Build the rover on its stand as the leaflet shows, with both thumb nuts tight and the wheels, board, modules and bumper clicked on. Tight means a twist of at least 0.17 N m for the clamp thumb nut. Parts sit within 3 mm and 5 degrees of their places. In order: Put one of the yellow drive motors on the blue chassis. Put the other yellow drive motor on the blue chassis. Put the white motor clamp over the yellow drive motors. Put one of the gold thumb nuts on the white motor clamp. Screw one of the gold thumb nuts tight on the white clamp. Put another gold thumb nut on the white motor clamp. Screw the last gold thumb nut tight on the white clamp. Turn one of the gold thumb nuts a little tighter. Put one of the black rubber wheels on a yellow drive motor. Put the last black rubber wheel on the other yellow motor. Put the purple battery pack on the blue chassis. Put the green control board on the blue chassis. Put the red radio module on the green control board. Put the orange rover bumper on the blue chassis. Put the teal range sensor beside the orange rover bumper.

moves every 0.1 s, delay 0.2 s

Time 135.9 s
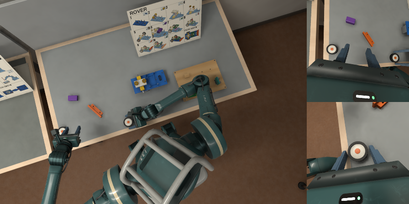C580 R463799272436574480470500595062e565756319 L399761262496579562600500508050e399709153

R500500500500500500490
R500500500500500500490
R500500500500500500490
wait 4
R500489500e497492505
R501479501502499500500
R503477505508496500500
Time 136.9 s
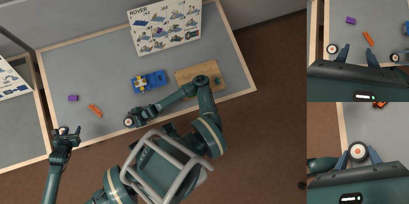C580 R463799272436574480470500595057e564755319 L399761262496579562600500508050e399709153

R506482510515494500500
R509489515522491499500
R512495518527488498500
R513497520531485496500
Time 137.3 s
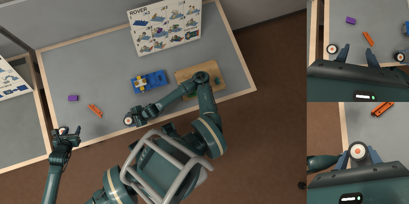C580 R465790275437577487464485592057e563748323 L399761262496579562600500508050e399709153

R514497521532485494500
R514497521531484491500e486472508
R514497522530484490500e486471507
R514496521530484488500e484472506
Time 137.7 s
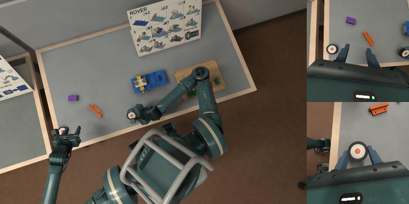C580 R470789283442581508447455571057e561741326 L399761262496579562600500508050e399709153

R515496521529485486500e481474503
R515496521528485484500
R515496521527485483500
R515495521526485481500
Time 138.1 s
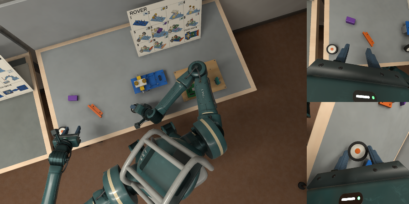C580 R476787292451581531425442532057e554729328 L399761262496579561600500508050e399709153

R515495521525485479500
R515495521524486478500
R514495519522488478500
R512499517519490480500
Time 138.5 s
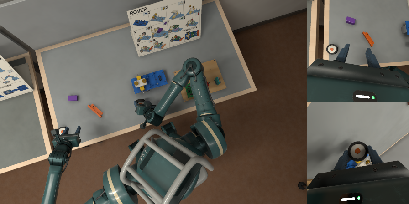C580 R482785301464577553408461493057e546719328 L399761262496579561600500508050e399709153

R509504516514492483500
R505511513508495489500
R502515509504498495500
R500511504
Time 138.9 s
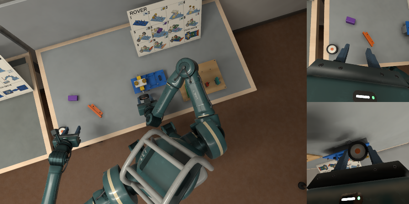C580 R488785309476568570404497471057e538712325 L399761262496579562600500508050e399709153

hold
R500501500500500500500
hold
hold
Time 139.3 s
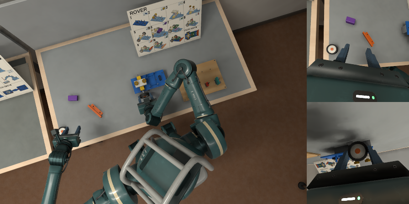C580 R488789311477567571405500470057e537714325 L399761262496579562600500508050e399709153

R499499502
R498499505
R497499507
R497499507
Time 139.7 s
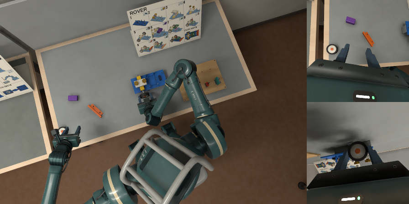C580 R488789312477567571405500470057e537713325 L399761262496579562600500508050e399709153

R497499507
R497500508501500500500
R499500505
hold
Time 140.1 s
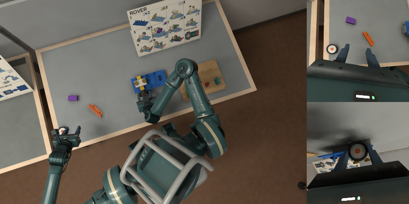C580 R486789314477567571405500470057e538712325 L399761262496579562600500508050e399709153

hold
R499500504
R498500506
R497500509
R496500512
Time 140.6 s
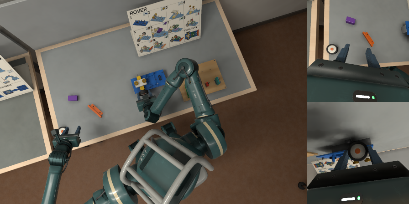C580 R486789315477567571405500470057e539712325 L399761262496579562600500508050e399709153

R495500514
R495500515
R495500516502500501500
R495500515
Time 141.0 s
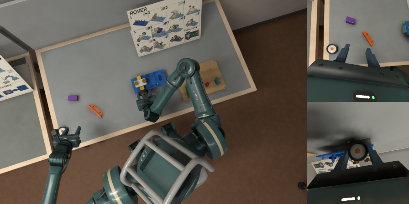C580 R486789315478568570405500469057e540711326 L400761261496579562600500508050e399709153

hold
R495500513
R497500509
R498500504
R500500499
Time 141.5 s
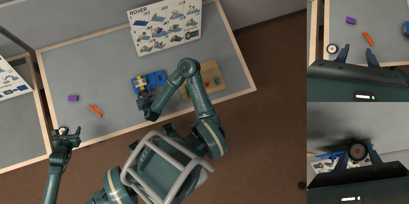C580 R486789316478569569405500469057e540711326 L400761261496579562600500508050e399709153

R501500495
R501500495
hold
hold
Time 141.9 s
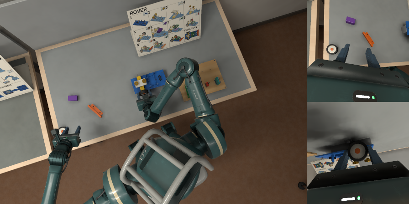C580 R486789316477567571405500469057e539712326 L399761262496579561600500508050e399709153

R500500498
R499500500500500500514
R499500501
hold
hold
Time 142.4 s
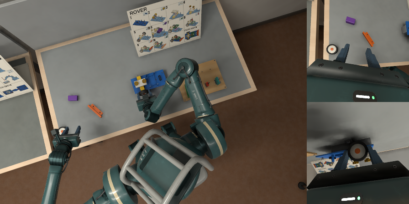C580 R486789316477566571405500469065e539712325 L399761262496579562600500508050e399709153

hold
hold
R502490495 L493505498501499501534
R504479491 L485512496502497501500
R506474492498503503500 L476519492504495501500
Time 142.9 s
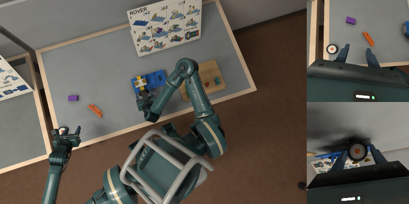C580 R486789316477566571405500469071e539712325 L399761262495579562600500508050e399709153

R507475496496506507500 L471524491506493501500
R510482506494511514500 L466527490507492502500
R513489516491515519500 L463528489507492502500
R516493524487519524500 L462529489507492502500
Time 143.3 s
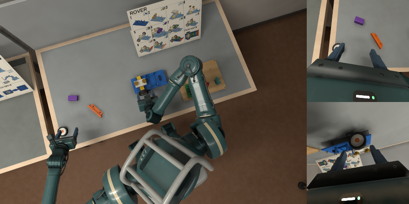C580 R489778313476568570404492475071e543707326 L388770259489574566599500516081e401707151

R517492528485523528500 L464528489506493502500
R519492528483525528500 L470527492505494501500
R520491528482526527500 L476524496504495501500
R522491525482526526500e560508486 L485520501503497501500
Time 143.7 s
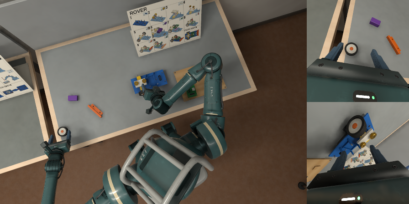C580 R496774323471571564411455509071e566709329 L373782254480567571596501527084e401708151

R524491523481527526500e557507481 L492517503
R526491519480527526500e555506477 L496510503
R528491517480527525500 L499504501
R530491513480527524500
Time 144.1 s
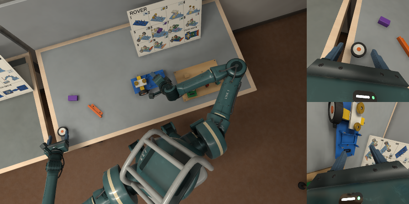C580 R506771334466576556446436554071e592713324 L367791255477564573595500530084e398713154

R532492510480527524500 L500500500
R533490507479528523500
R535490505478528522500
R534491504478526520500
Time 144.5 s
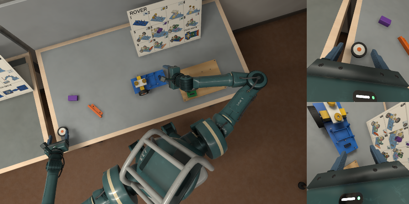C580 R519767339458577548498447585071e614715311 L367791255477564573595500530084e398713155

R532492503479524518500
R528493502482521514500e520506469
R523494502485518511500e514506475
R516496501489513508500e509504483
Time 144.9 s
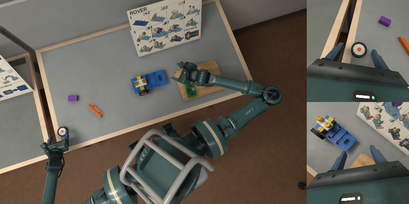C580 R533763341452578540542481589071e629716294 L367791255477564573595500530084e398713155

R511497501492508505500e505501489
R506499501496504502500e502502495
hold
hold
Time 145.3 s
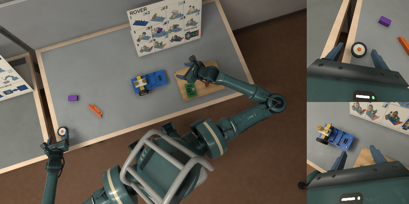C580 R540761341450579536558500581071e633718286 L367791255477564573595500530084e398714155

hold
L503506503500499499500
L505512507
L504514508
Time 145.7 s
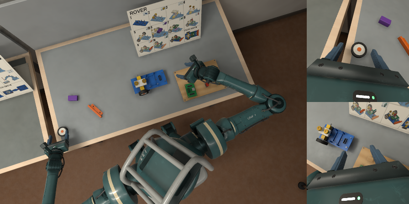C580 R540761341450579536558500581071e633719285 L367791255476564573595500531084e398714155

L501514505
L499513503
L499511503
L500507502
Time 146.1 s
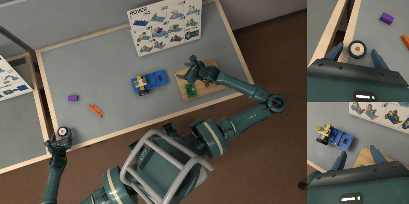C580 R540761341450579536558500581071e633719285 L369797258477565573595500531084e396717158

hold
hold
L500500500500500500460
L500500500500500500460
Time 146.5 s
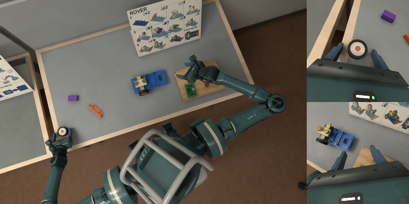C580 R540761341450579536558500581071e633719285 L368799259477565573595499531084e395719159

L500500500500500500460
L500500500500500500460
L500500500500500500460
L500500500500500500460
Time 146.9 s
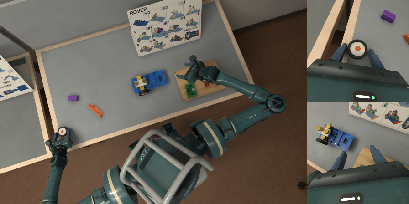C580 R540761341450579536558500581071e633719285 L368799259477565573595499531061e395719159

L500500500500500500490
L500500500500500500490
L500500500500500500490
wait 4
L499491500
L499482499
L501475499
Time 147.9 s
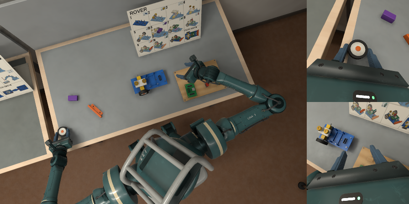C580 R540761341450579536558500581071e633719285 L368799259477565573595500531057e395719159

L501472500
L500474501
L500479501
L500489500
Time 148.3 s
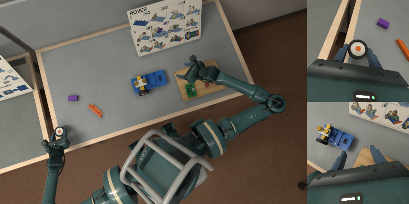C580 R540761341450579536558500581071e633719285 L368788258476565573595500531057e397715156

L500496500
hold
hold
hold
B500501494
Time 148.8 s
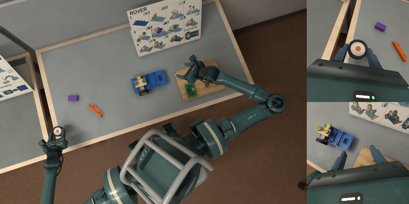C580 R540761341450579536558500581071e633719285 L368784258477565573595500531057e398713154

B500502484
B500504472
B500505462
B500507452
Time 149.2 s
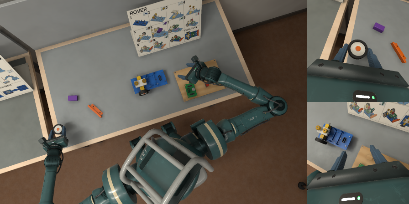C580 R543761340451579538561500579071e634719283 L369784263479565573596499528057e397713156

B501508443
B501510435
B501511429
B501511425
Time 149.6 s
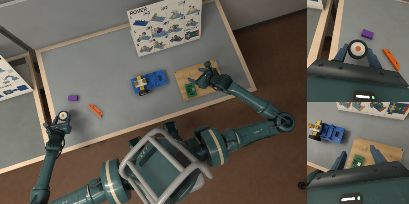C580 R559761334458579545572500569071e640719265 L376784284490565576599500513057e388713172

B501511421
B502511420
B502512420
B501511423
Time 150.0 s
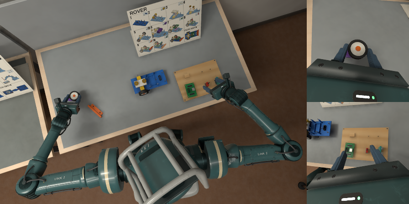C580 R581761320469579553586500551071e645719236 L391784313507565576600499491057e378713201

L500500500501500500500 B501511426
B501510431
B501509438
B501508446
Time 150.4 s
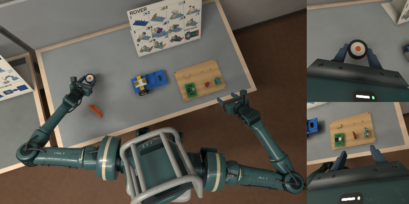C580 R599761302481579559595500531071e642719205 L412784337524564573595500469057e374713232

B500506455
B500505466
B500503477
B500502488
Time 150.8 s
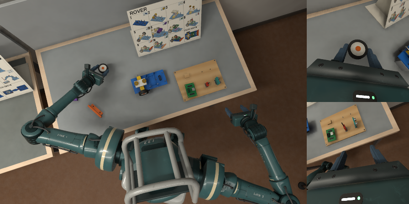C580 R609761287491579561599500516071e636719183 L430785351535564568589500454057e376713255

hold
hold
hold
hold
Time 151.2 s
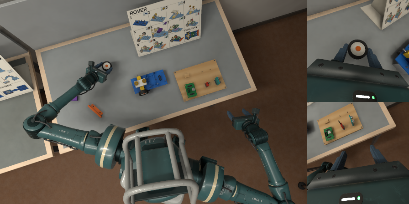C580 R611761284493579561599500513071e633719178 L433784354537564567588500452057e377713261

L505500500495500498500
L510501500490499496500
L517502500483498494500
L522502499477498492500
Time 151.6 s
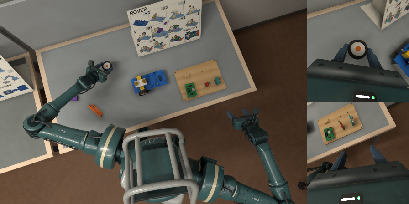C580 R611761284493579561599500513071e634719178 L435784354538566564588496452057e377713261

L528502498473497491500
L530501498470496492500
L531501497468496494500
L530500497468495495500
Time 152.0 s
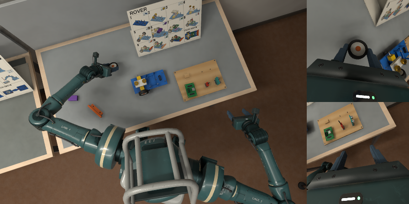C580 R611761284493579561599500513071e634719178 L444785353544580540587471461057e380718269

L529500497468494497500
L529499497468494499500
L529499496468494502500e537511542
L529499496468495504500
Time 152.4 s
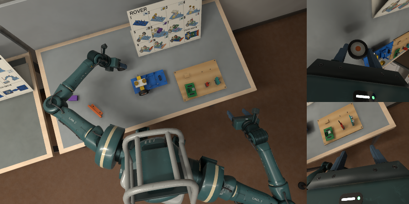C580 R611761284493579561599500513071e634719178 L457785352548588503587453487057e389727285

L528498497469495505500
L527499496469495507500
L524501496473496508500
L521505496478497507500
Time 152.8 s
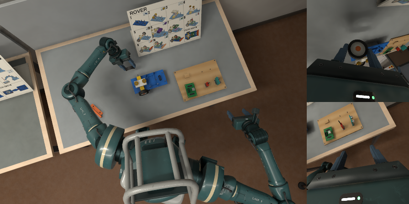C580 R611761284493579561599500513071e634718178 L470784351543582461590461518057e411733305

L514512495486498505500
L508516494493499503500
L502513496
L501505499
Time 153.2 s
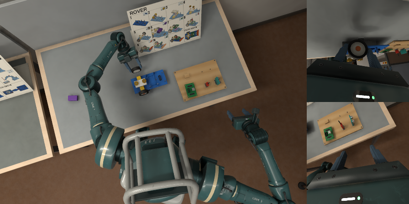C580 R611761284493579561599500513071e634718178 L477788348538574445592474529057e425736311

hold
hold
L499499497500500499500
L500498495
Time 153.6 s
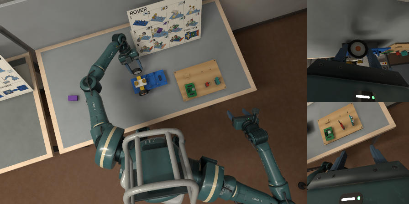C580 R611761284493579561599500513071e634718178 L477789348538574445592474529057e425736311

L501498494
L501499494
hold
hold
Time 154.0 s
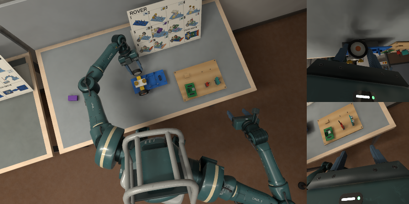C580 R611761284493579561599500513071e633718178 L477789346538574444592474529057e423736310

L501500500
hold
hold
hold
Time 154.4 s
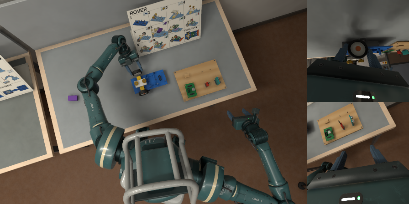C580 R611761284493579561599500513071e633718178 L478789345538574444592474529057e422737310

L501500497499501500500
L502500494498501500500
L502500493
L502500493
L501500495
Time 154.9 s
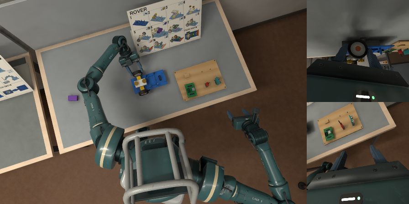C580 R611761284493579561599500513071e633718178 L478789344538573443592474528057e422737310

hold
L500500498
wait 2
L501500496
L502500493
